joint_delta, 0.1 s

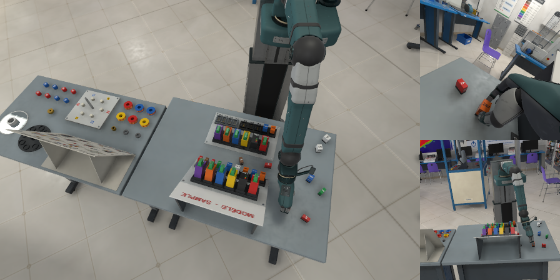R joints -2 84 70 -13 21, 715 50 37, 6 22 -97, 97 -25 0, 15, tips 15 25 125, 15 66 126, 6 44 74. Torso joints 858. Base. Camera 1026 -186 1044, -51 -10 -86, -11 99 -5

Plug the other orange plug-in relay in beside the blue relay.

R500503497499501495t500502500i500496500m500500500 B500500500
